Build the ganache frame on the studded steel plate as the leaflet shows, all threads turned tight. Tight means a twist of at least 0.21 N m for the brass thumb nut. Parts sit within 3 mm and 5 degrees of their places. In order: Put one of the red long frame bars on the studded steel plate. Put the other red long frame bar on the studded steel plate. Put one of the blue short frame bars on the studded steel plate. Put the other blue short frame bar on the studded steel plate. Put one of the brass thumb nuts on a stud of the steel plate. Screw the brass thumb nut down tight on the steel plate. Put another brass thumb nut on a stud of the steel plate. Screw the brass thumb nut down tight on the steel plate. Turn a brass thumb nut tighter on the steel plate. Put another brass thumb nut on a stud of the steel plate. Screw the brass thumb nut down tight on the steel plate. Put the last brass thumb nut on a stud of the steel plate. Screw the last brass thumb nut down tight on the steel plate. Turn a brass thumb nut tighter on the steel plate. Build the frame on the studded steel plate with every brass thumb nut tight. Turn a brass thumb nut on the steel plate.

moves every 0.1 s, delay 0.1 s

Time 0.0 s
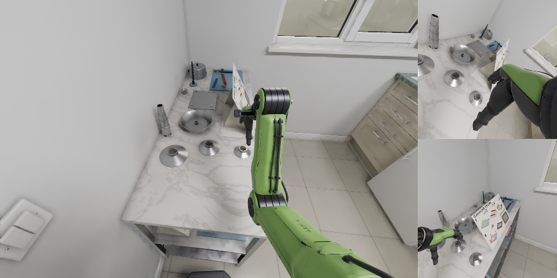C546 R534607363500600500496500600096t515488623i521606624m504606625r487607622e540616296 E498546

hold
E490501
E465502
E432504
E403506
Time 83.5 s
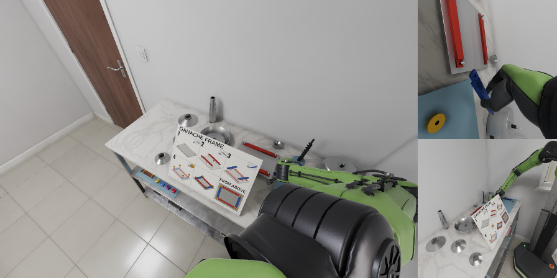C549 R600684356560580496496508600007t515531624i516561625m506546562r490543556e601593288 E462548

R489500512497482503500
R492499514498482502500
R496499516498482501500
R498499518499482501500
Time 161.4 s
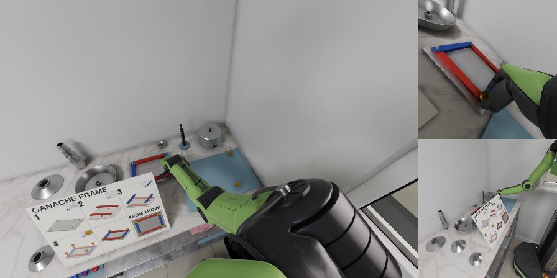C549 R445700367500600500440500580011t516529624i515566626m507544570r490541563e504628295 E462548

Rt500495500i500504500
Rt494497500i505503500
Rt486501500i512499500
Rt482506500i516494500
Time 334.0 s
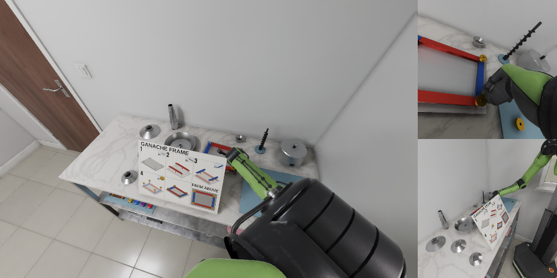C549 R538702377490599494566511574000t516554619i524553625m505540619r490543555e556627296 E462548

R499497500500501500500
R499494500i499482492m500497498
R499491500500502499500m500498499
R499489500500502499500
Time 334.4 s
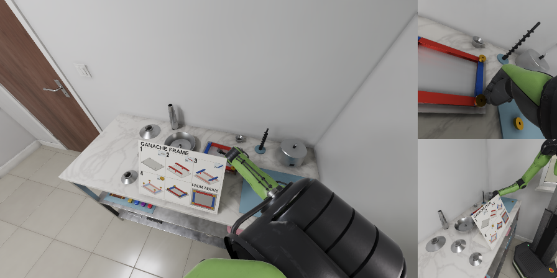C549 R538701376491599494567511573000t514553619i517558626m505538618r490543555e556627296 E462548

R499490500500502499500
R500492500500502499500i502479491
R501495500
R500498500t505517490
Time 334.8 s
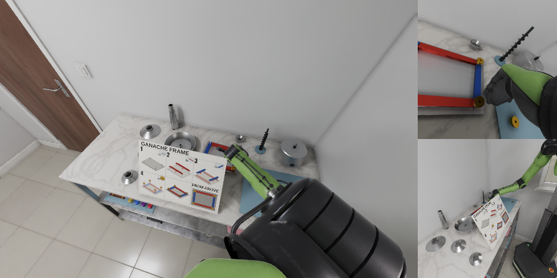C549 R538697376492599494570510571000t514553619i519557626m505538618r490543555e557627297 E462548

hold
Ri495485493
Rt503512493i496487494m500499499r499501499
R504499499501501500500t502504497i499491496m500503501r499501498
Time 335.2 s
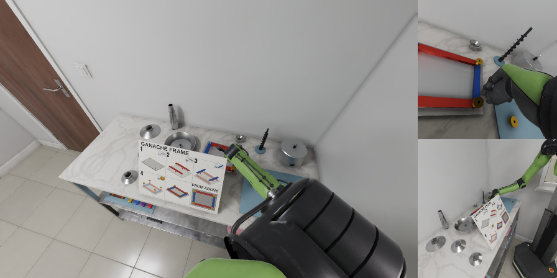C549 R538696376492600494570510571000t515554618i523553625m505539619r490543555e558627297 E462548

R509497497503501500500t502496500i503494498m500508504
R515493495505501500500t499487504i501500501m500511506r500501498
R521490492507502500500r500500501
R520490490507502500500t498488504r501499503
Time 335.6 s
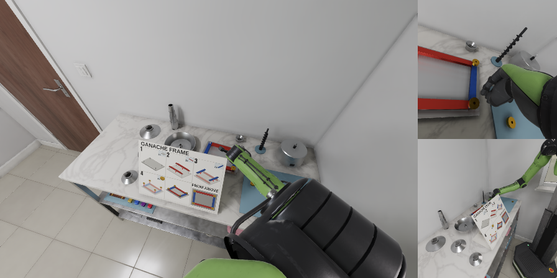C549 R542695375492600499571507570000t516553618i525553625m505540618r489544554e562626294 E462548

R516492491505502500500r500498505
R509495494503501500500t497490503i500499500
R503498498m499509505r500499503
hold
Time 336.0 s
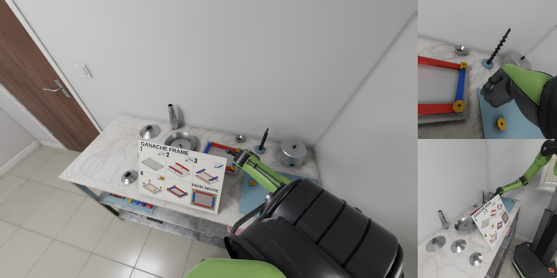C549 R548691372492599507573501569000t517550619i525554626m505541619r490542558e572623290 E462548

Rr500500502
Rt497493502
R500500499t497492502i500505501m499503501
Rt497482504i501516503m499497493
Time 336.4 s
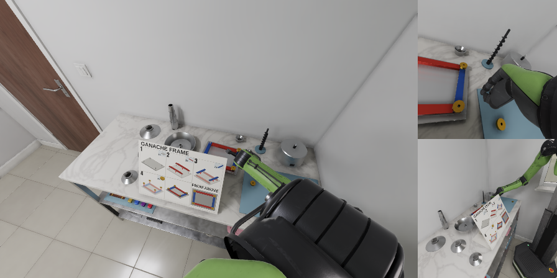C549 R549691372492599507572501569000t516546620i526554626m504547622r490542560e572623290 E462548

Rt497465504i498533502m499490473r500499502
Rt499457502i493539499m501494458r500499504
Rt501459498i493532496m500502462r500499505
Ri495521496m500506478
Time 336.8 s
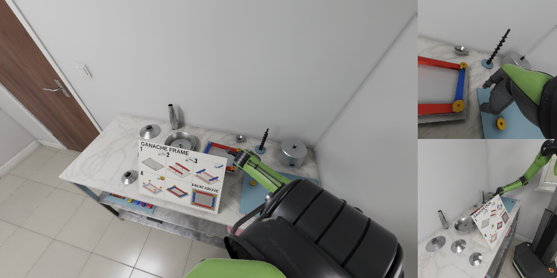C549 R549691372492599507572501569031t513514625i524582629m505538597r490541562e572623290 E462548

Rt501488498i495513496m501503493
Rt501495499m501501498
Rt501499500m501500499
Rm501499499
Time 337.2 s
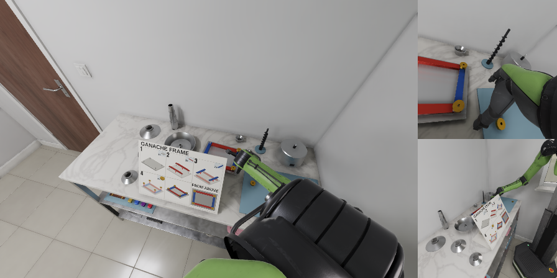C549 R549691372492599507572501569071t514488623i517605624m505544575r490541566e572623290 E462548

hold
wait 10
R501500499t500502501i499499500
R509501493502502501500t500516502i499491502
R519502485504505502500t500518502i500489502
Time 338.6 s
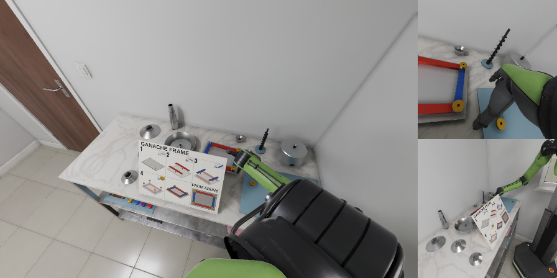C549 R549691372492599507573501569070t515489623i515605624m506543574r490541566e572623290 E462548

R530502475505507502500i500485501
R538501468506509502500t500511500i500488500
R539500464505509503500t500512500i500490500
R537498463504509503500t500512500i500489500
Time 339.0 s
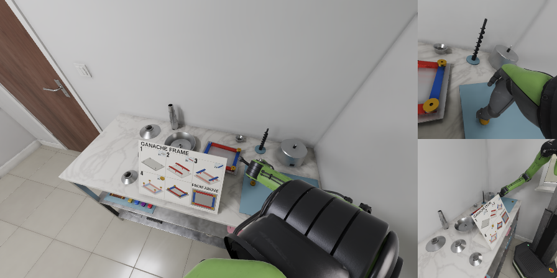C549 R563692361490598516580499560042t515508625i515588626m506543574r490541566e585616283 E462548

R536497462502508501500t500505500i500489500
R535497462500507499500t500502500i500496500
R535497463499507497500t500501500i500496500
R536498464497506496500t500502500
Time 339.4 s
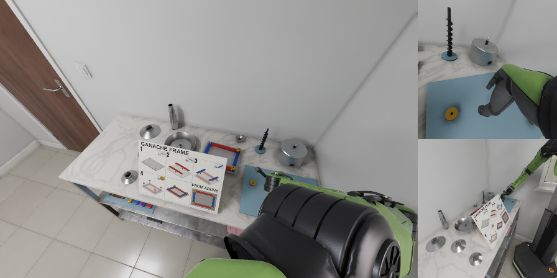C549 R579690345491598520586498550029t515516625i515578626m506543574r490541566e599602278 E462548

R535502463495503495500i500495499
R533506461493501496500t501509498i501489498m500500498r500500498
R532508460492499497500t500501500i499500500m500501500r501500500
R531508460492499498500i500503501m500500501
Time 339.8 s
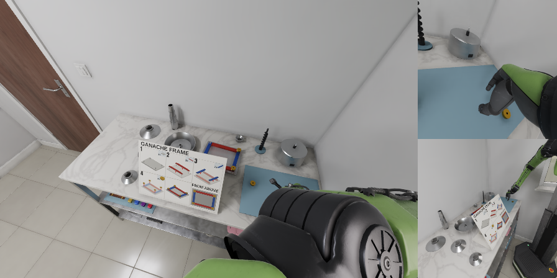C549 R594691329498599513588496547020t516521624i516570625m506543573r490541565e606591275 E462548

R527507464493499498500r500500501
R522505470493498499500i500502500
R515504478495498499500
R510503485497499499500
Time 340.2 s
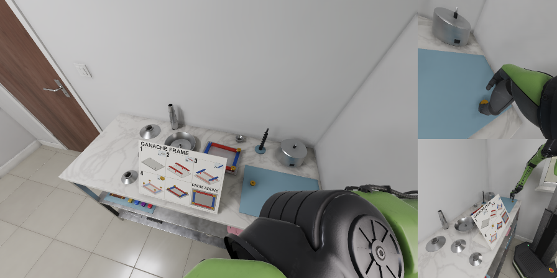C549 R605694314500600502587499550025t515519625i515575626m506543575r490541566e609584272 E462548

R505502491498500500500
hold
hold
hold
R499507500500501500500
